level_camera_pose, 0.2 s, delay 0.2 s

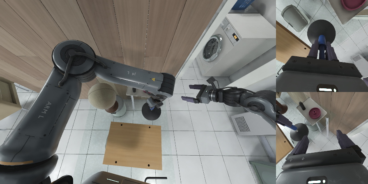R 315 525 250, -54 71 45, 64 0 77, 94. L 101 586 187, 0 100 0, 85 0 53, 27. Base. Head 12 64. Camera 714, 0 90 43, 100 0 0
R579631313446571545564500577094 L525647297500600500585500553027 B500500500 E500500

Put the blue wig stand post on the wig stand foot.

L526647295500600500584500554019
